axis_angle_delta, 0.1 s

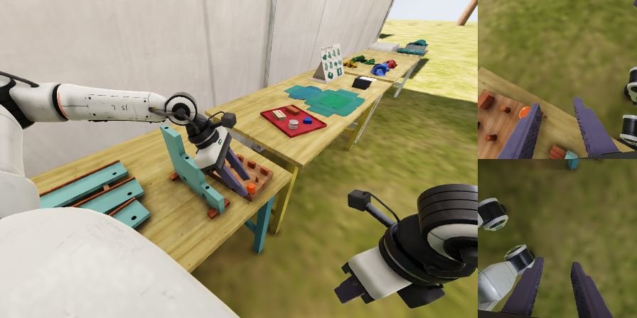R 338 -91 108, 0 -1 -100, 79 -62 0, 41. L 416 219 148, 22 -48 -85, -91 -42 0, 48. Base. Head 34 41. Camera 139 48 529, 62 43 -66, 57 -82 0

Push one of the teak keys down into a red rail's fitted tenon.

left position: 0.3 0.3 0.0; rotation: 0.20 0.14 0.97 1.0
base: 0.0 0.0 0.0
head: -0.1 0.0
